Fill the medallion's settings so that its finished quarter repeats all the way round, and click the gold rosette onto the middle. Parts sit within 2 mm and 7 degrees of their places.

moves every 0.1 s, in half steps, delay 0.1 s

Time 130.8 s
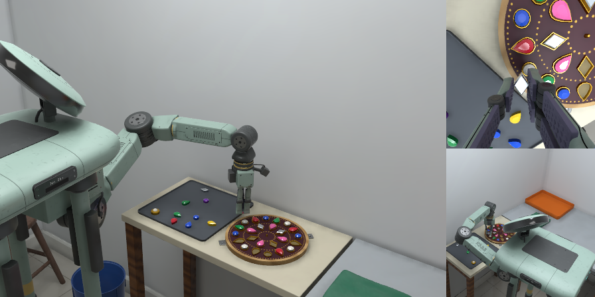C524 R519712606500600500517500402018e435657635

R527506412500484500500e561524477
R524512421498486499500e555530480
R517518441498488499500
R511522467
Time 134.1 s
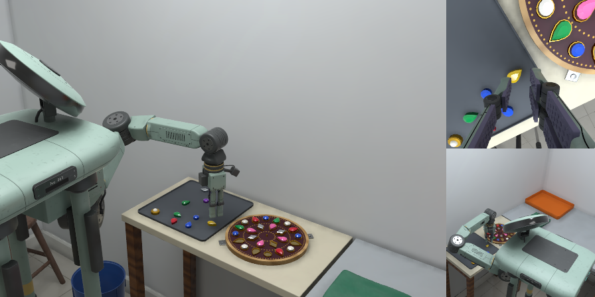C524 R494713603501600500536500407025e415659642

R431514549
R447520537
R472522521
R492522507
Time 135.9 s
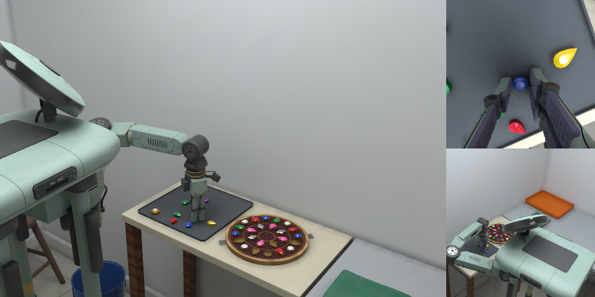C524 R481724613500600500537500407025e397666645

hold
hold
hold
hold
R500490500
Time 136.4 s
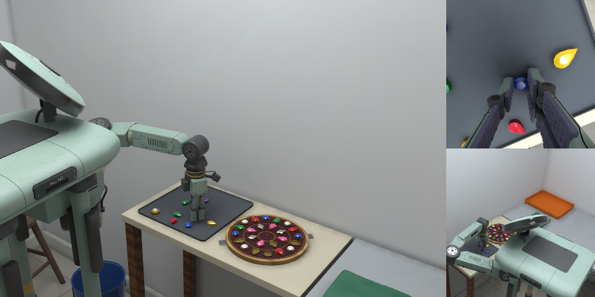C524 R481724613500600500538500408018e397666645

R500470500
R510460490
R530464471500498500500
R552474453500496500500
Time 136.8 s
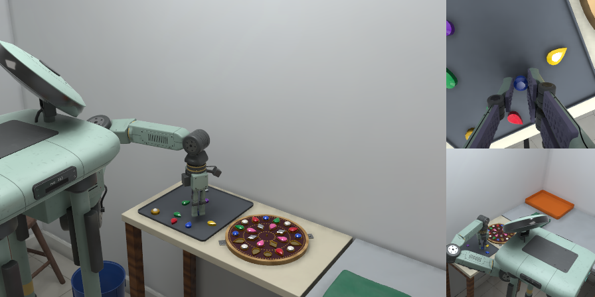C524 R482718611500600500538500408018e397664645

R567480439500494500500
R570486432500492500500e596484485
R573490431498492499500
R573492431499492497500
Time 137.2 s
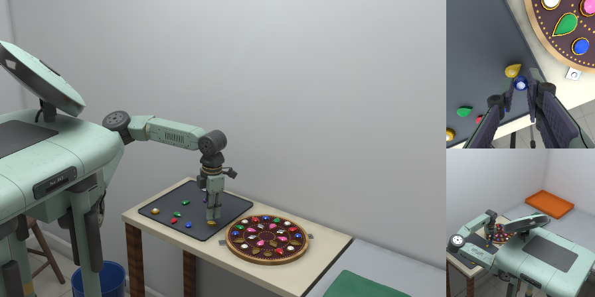C524 R494714600499600500542501409018e415659642

R571492430501494498500
R572494428501494498500
R572496433498494499500e591512464
R572496433498492499500e594530463
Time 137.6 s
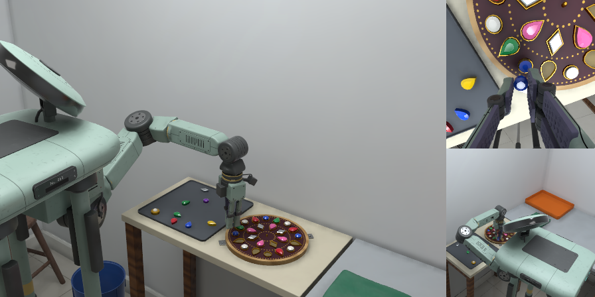C524 R511713584500600501547501412018e435656635

R573500431500492500500e590522454
R574502429501494498500
R574504429501494498500
R568508437499494497500
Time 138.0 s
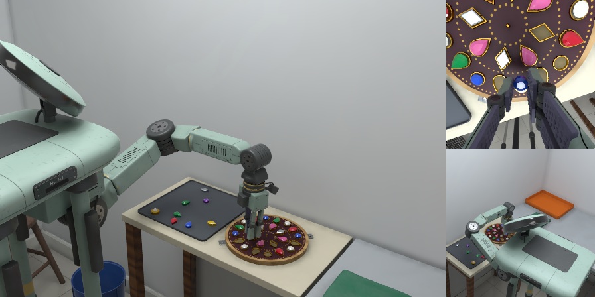C524 R525712571499600500551501414018e454660625

R553514450499494497500
R534520469
R517522486
R504518497
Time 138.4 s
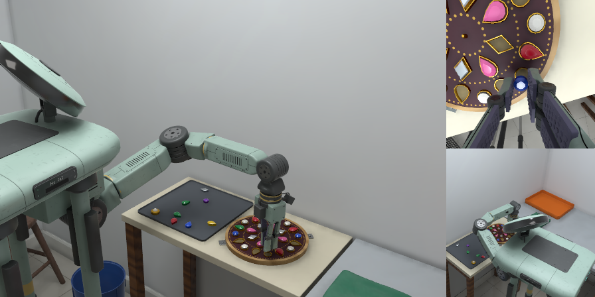C524 R536715560499600500554500416018e466661615

R500510500
hold
hold
hold
R500508500
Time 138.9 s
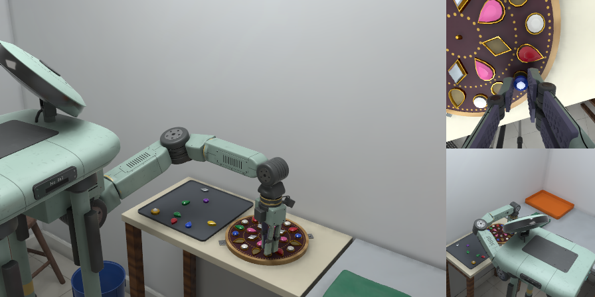C524 R537718559500600500554500416018e466662615

R500516500
R500520500
R500514500
hold
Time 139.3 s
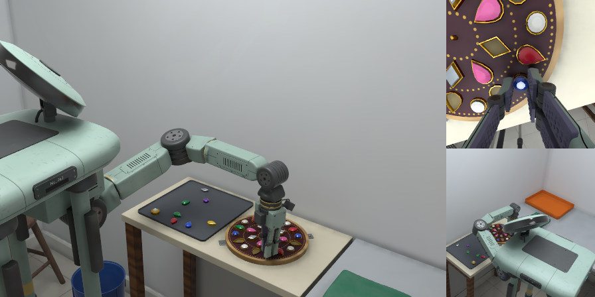C524 R537721559500600500554500416018e466663615

hold
hold
R500500500500500500510
R500500500500500500509
hold
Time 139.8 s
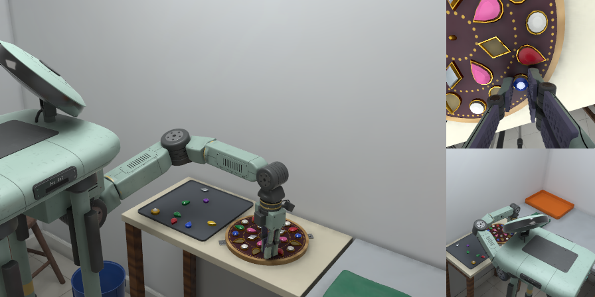C524 R537721559500600500554500416021e466664615

hold
R500490500
R500472500
R485462510500494500500
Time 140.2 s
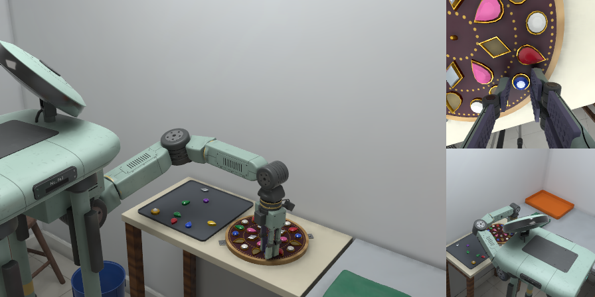C524 R537721559500600500554500416027e466663615

R459468528500486500500
R433480545500480500500
R414488555500476500500
R403492562500474500500e408488565
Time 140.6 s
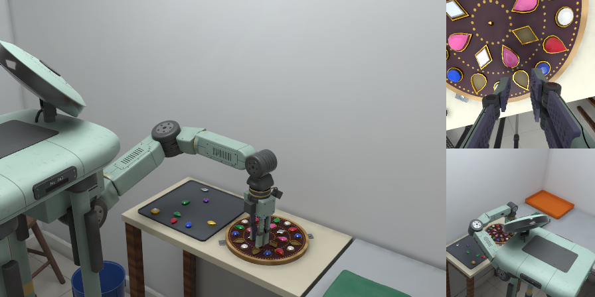C524 R527714566501600500563500422027e459659621

R403496562499474502500
R402498564499472502500
R402498564501472503500
R404498561501474503500
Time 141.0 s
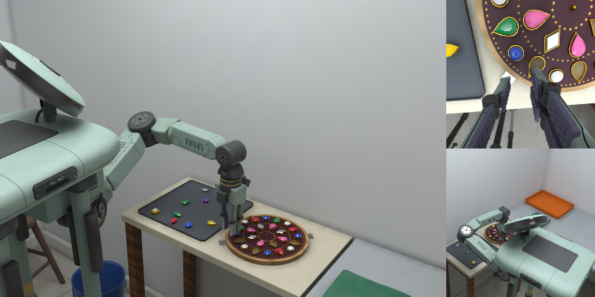C524 R506713579501600500577499436027e437656634

R405500563501474503500e388502536
R405502563499474502500
R402504564499472502500
R404504561499472502500
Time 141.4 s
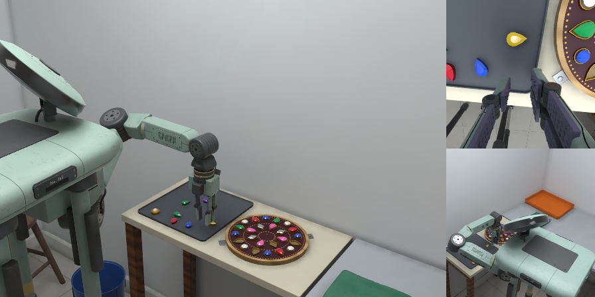C524 R486713592501600500588499452027e413656641

R404506561501474503500
R413512557501476503500e387522496
R427516548499480502500
R452520533499486502500
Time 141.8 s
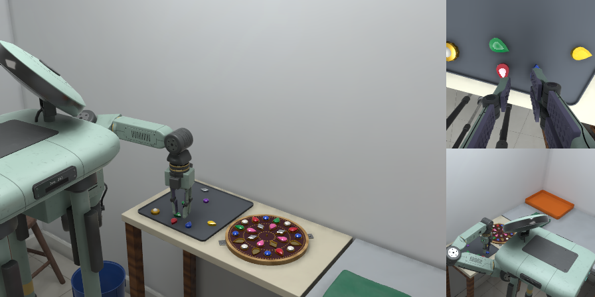C524 R467715605501600500595499469027e387659642

R477522517
R495518504
hold
hold
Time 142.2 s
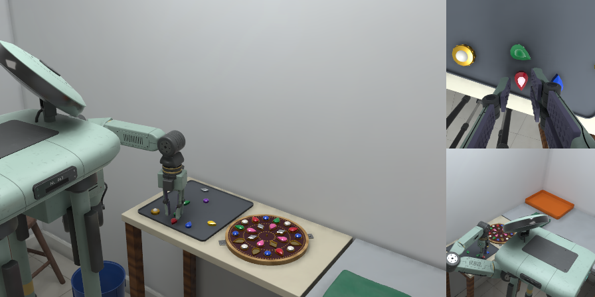C524 R462719608500600500596500474027e378662641

hold
R501514498500498500500
R503526499
R503528499
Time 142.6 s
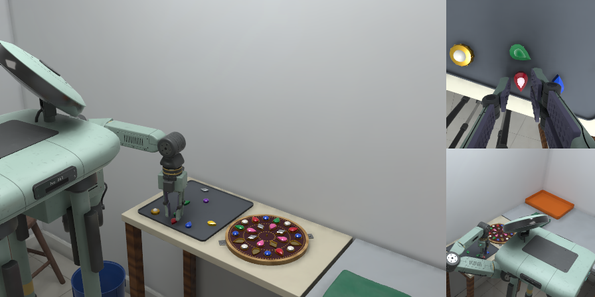C524 R462720607500600500597500474027e378662641

R500520500
hold
hold
hold
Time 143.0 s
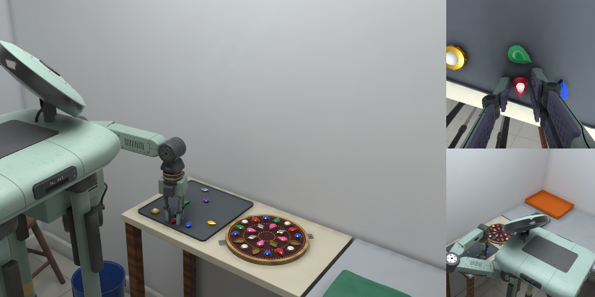C524 R462724608500600500597500474027e379664642

R500500500500500500489
hold
hold
hold
hold
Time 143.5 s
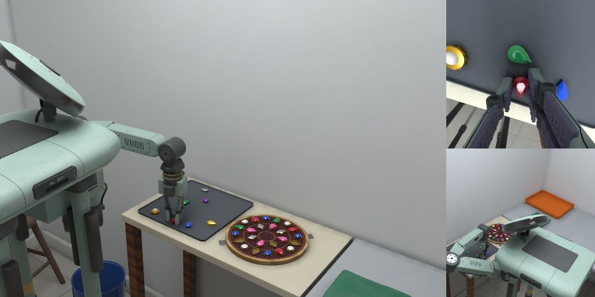C524 R462724608500600500597500474020e379664642

hold
R500490500
R500472500
R513460493500508500500
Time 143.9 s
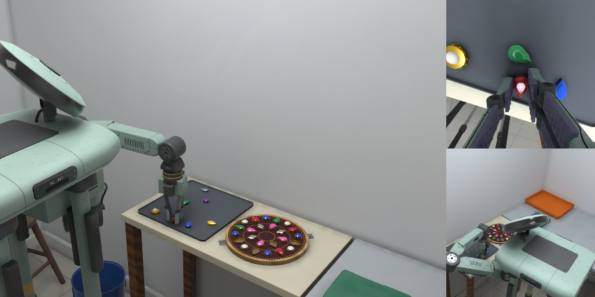C524 R462722607500600500597500474019e379663642

R533464482500522500500
R554474469500534500500
R571480460500538500500
R581484454500540500500e611494507
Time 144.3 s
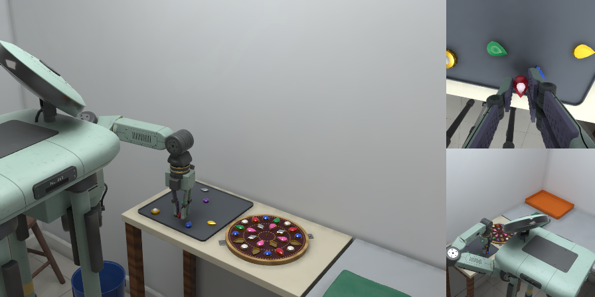C524 R469716604500600500592500461019e387660642

R581488454500538500500e609500502
R583492455501538498500
R584494453501538498500
R582496452499538497500
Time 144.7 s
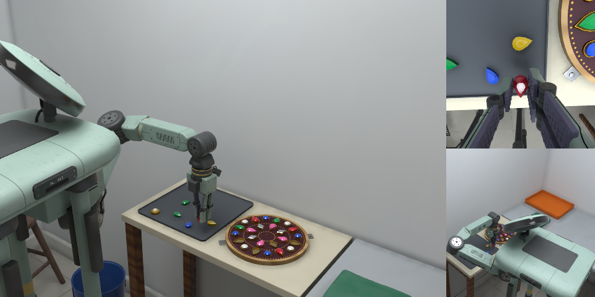C524 R488713593499600500575501434019e410659643

R584496453499538497500
R583500455499536497500
R580504456500536500500
R575508457500538500500
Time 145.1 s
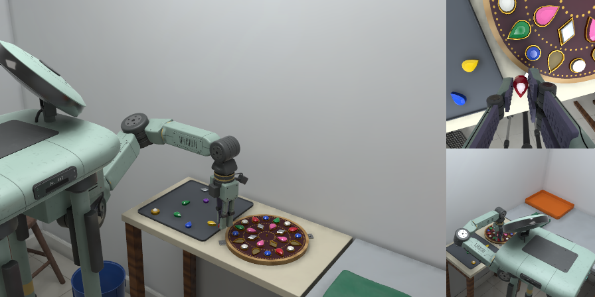C524 R504712584500600500557500418019e431659638

R563516466501538498500
R541522477499530497500
R517522491499514497500
R503518499e505516503
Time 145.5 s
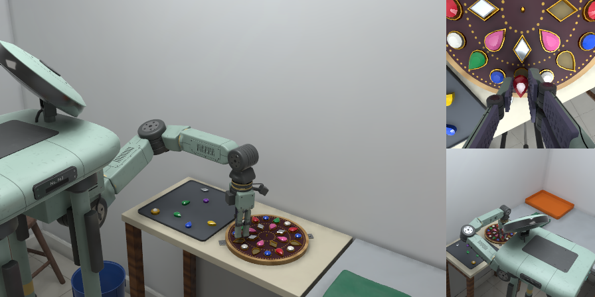C524 R517716577500600500533500406019e446662632

hold
hold
hold
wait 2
R500510500
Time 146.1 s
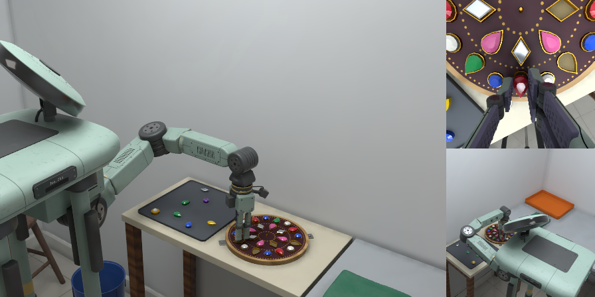C524 R517718577500600500533500406019e446664632

R500518500
R500520500
R500512500500498500500
R500506500
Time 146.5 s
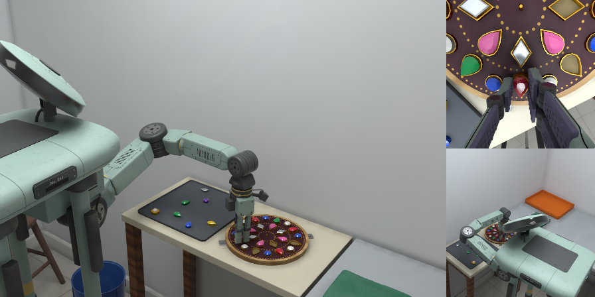C524 R517720577500600500533500406019e446665633

hold
hold
R500500500500500500510
R500500500500500500506
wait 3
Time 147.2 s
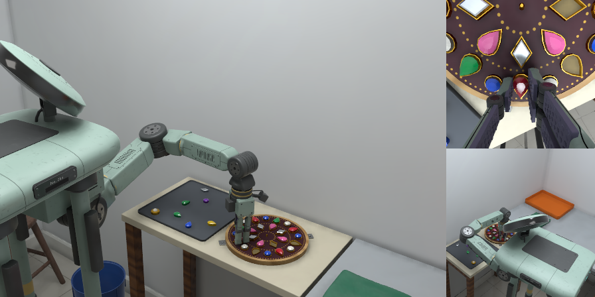C524 R517721577500600500534500406019e446665633

hold
R500498500
R500482500
R498464503
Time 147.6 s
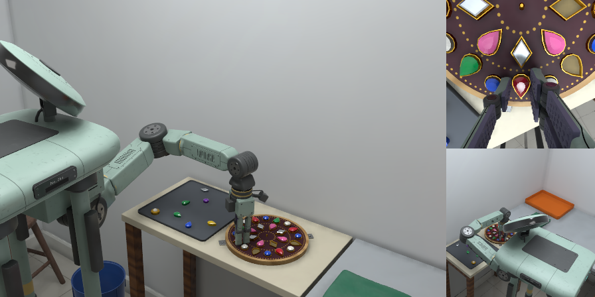C524 R517721577500600500534500406025e446665633

R479464525
R457474552500498500500
R442484575500496500500
R434490585500494500500
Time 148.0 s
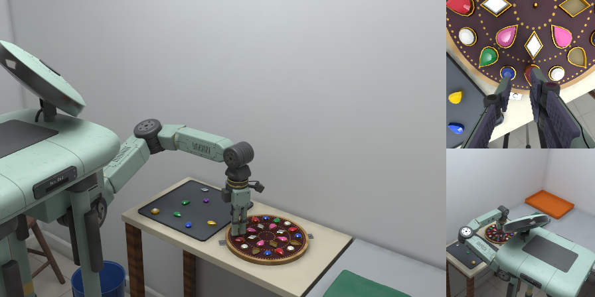C524 R513714582500600500534500406025e440662635

R432494588499494502500
R429498589499494502500e402518532
R428498591e401520525
R431500590502496501500e405518518
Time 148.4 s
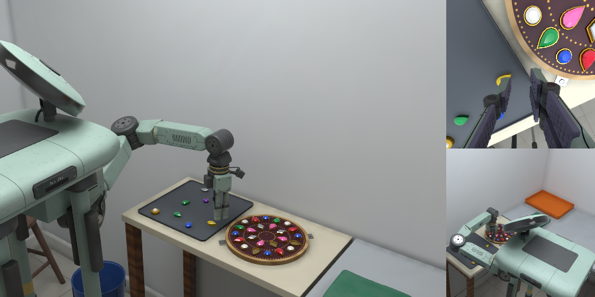C524 R498713601501600500538499408025e419664643

R431502590502494501500
R428504591501494503500
R429506589499494502500e404500494
R433508586500494500500e405484486
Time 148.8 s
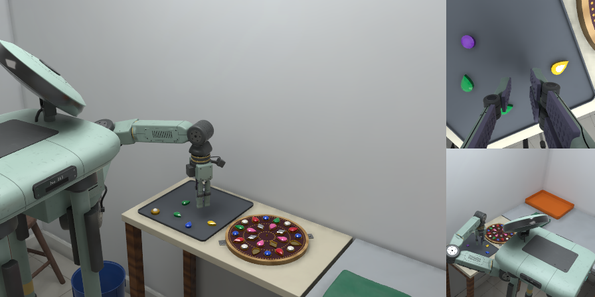C524 R485713618501600500541500409025e398668646

R442512575502496501500
R453518559502496501500
R475522532
R491520511
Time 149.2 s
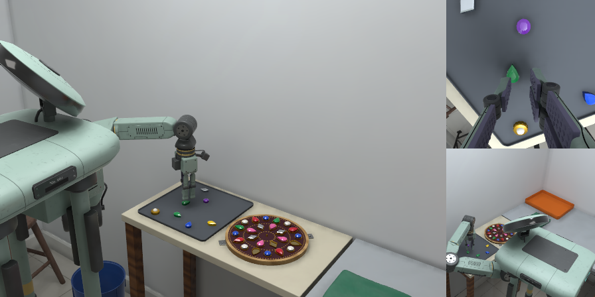C524 R470716636500600500545499410025e381668644

R500514500
hold
hold
hold
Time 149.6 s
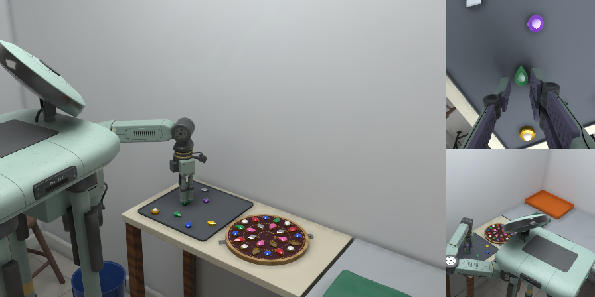C524 R469719637500600500545500411025e380670644

R503512499
R503526499
R501528498
R499520497
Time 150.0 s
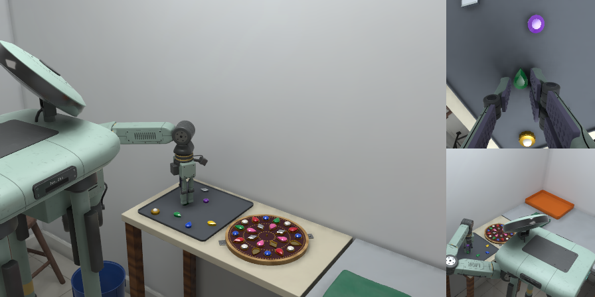C524 R470721637500600500545500411025e380671644

hold
hold
hold
R500500500500500500491
hold
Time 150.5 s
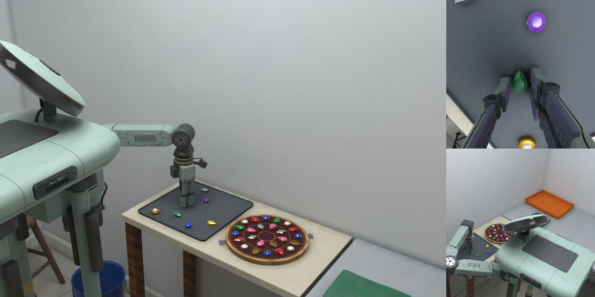C524 R469724637500600500545500411025e380672644

hold
hold
R500490500
R500472500
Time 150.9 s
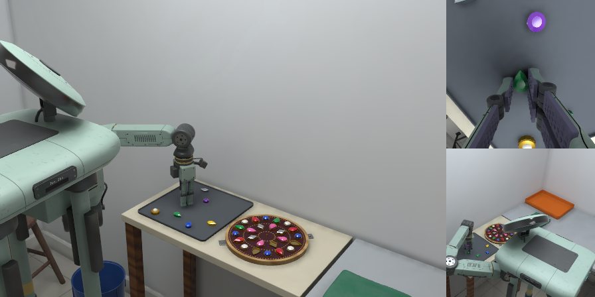C524 R469724637500600500545500411019e380672644

R514462492500504500500
R538466473500512500500
R564476456500520500500
R580482444500524500500
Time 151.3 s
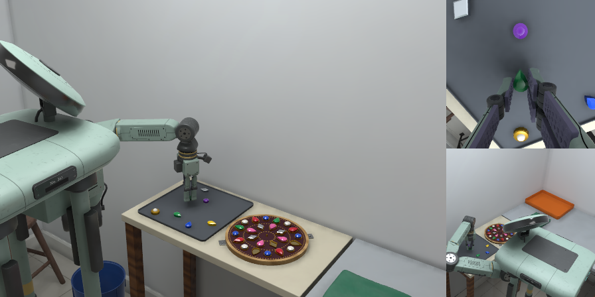C524 R475717633500600500540500408019e384668644

R588488437500526500500
R591490436500526500500
R594492436500526500500
R590492438500526500500e603502489
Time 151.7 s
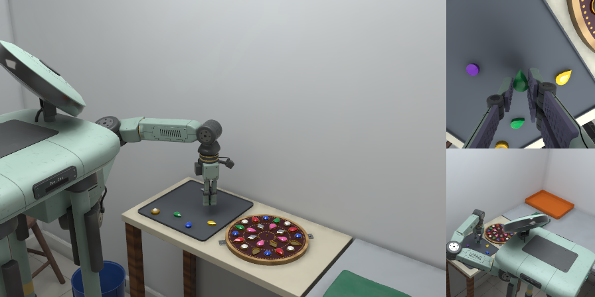C524 R491714622500600500524500403019e405665645

R591494436501526498500
R591496436499526497500
R591496436498526499500
R588496437500526500500
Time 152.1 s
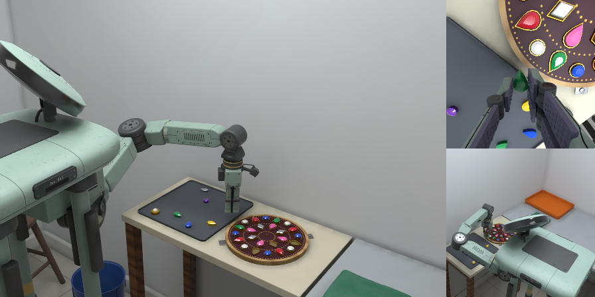C524 R513713607500600500503500400019e427665641

R588498437501526498500
R591498436501526498500
R592500439501526498500
R590500438499526497500
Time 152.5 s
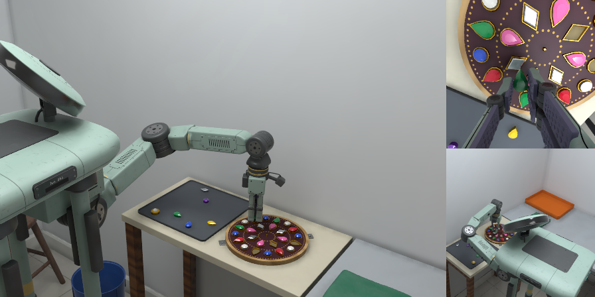C524 R530712595499600500486500401019e449665631

R590502438499526497500
R593504437501526498500
R585510442501524498500
R567516455499520497500
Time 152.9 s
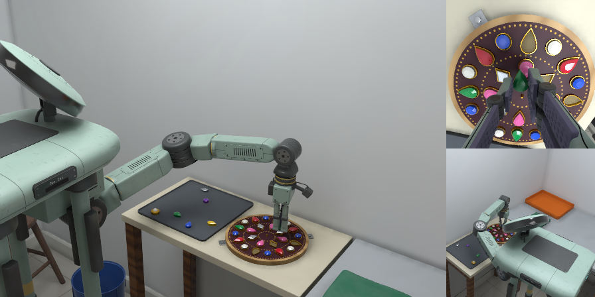C524 R551713580499600500465500406019e467666615

R543520472499512497500
R523522488501506498500
R507518499
hold
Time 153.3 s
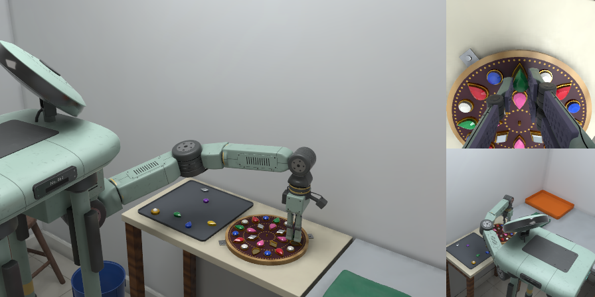C524 R559717574499600500457500410019e476669605

R499502502
hold
hold
R499510502500502500500
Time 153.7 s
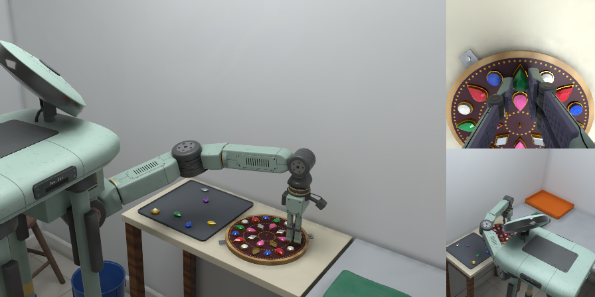C524 R559717574500600500457500410019e476669605

R499518502500504500500
R499520502
R499514502
hold
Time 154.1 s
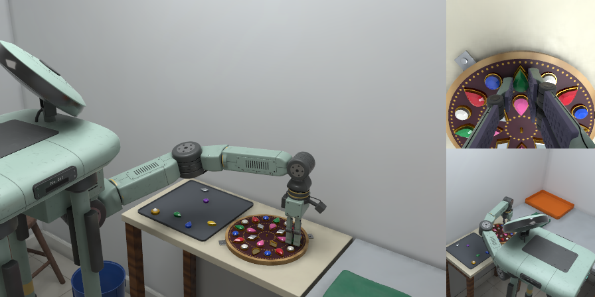C524 R559721575500600500456500410019e475671606

R500502500
hold
hold
R500500500500500500505
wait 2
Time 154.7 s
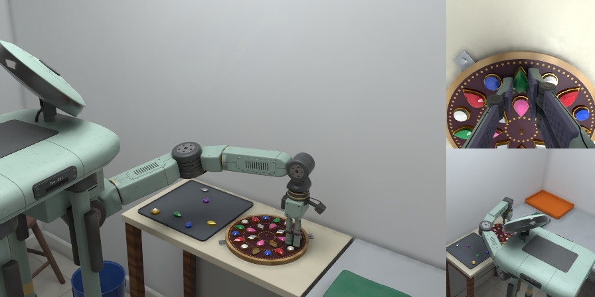C524 R559721575500600500456500410019e475671607

hold
R500490500
R500472500
R488462514
